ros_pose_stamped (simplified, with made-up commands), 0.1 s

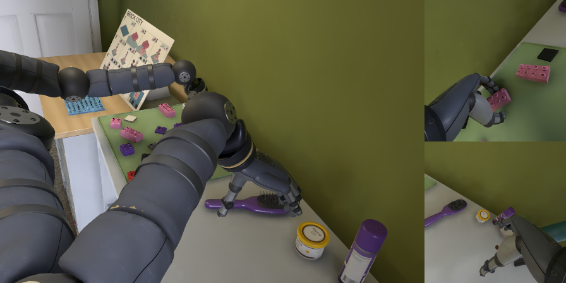R 369 -449 1051, 0 0 -100, 88 -48 0, 96, tips 15 -12 123, 21 106 124, 4 106 125, -13 107 122, -28 104 102. L 698 -40 868, 0 0 -100, -81 59 -1, 52, tips 14 -13 124, 24 -80 125, 6 -80 125, -10 -40 66, -22 -38 60. Base. Camera -37 -701 1492, 62 56 -56, 71 -70 9
right_pose: {position: {x: 0.3690, y: -0.4495, z: 1.0511}, orientation: {x: -0.859, y: -0.512, z: -0.003, w: 0.000}}
right_gripper: {position: 0.0960}
right_thumb: {thumb_x: 0.0150, thumb_y: -0.0120, thumb_z: 0.1231}
right_index: {index_x: 0.0211, index_y: 0.1057, index_z: 0.1242}
right_middle: {middle_x: 0.0040, middle_y: 0.1063, middle_z: 0.1253}
right_ring: {ring_x: -0.0125, ring_y: 0.1067, ring_z: 0.1216}
right_little: {little_x: -0.0281, little_y: 0.1044, little_z: 0.1022}
left_pose: {position: {x: 0.6982, y: -0.0402, z: 0.8682}, orientation: {x: -0.452, y: 0.892, z: -0.003, w: 0.001}}
left_gripper: {position: 0.0518}
left_thumb: {thumb_x: 0.0145, thumb_y: -0.0134, thumb_z: 0.1240}
left_index: {index_x: 0.0235, index_y: -0.0799, index_z: 0.1254}
left_middle: {middle_x: 0.0061, middle_y: -0.0803, middle_z: 0.1250}
left_ring: {ring_x: -0.0098, ring_y: -0.0402, ring_z: 0.0661}
left_little: {little_x: -0.0216, little_y: -0.0384, little_z: 0.0597}
base: {forward: 0.0000, left: 0.0000, turn_left: 0.000}

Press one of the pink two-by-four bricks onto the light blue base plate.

right_pose: {position: {x: 0.3701, y: -0.4497, z: 1.0505}, orientation: {x: -0.859, y: -0.512, z: -0.002, w: 0.001}}
left_pose: {position: {x: 0.6983, y: -0.0402, z: 0.8631}, orientation: {x: -0.452, y: 0.892, z: -0.001, w: 0.000}}
left_gripper: {position: 0.0520}
left_thumb: {thumb_x: 0.0148, thumb_y: -0.0134, thumb_z: 0.1241}
left_index: {index_x: 0.0236, index_y: -0.0805, index_z: 0.1255}
left_middle: {middle_x: 0.0061, middle_y: -0.0806, middle_z: 0.1251}
left_ring: {ring_x: -0.0098, ring_y: -0.0403, ring_z: 0.0662}
left_little: {little_x: -0.0214, little_y: -0.0384, little_z: 0.0597}
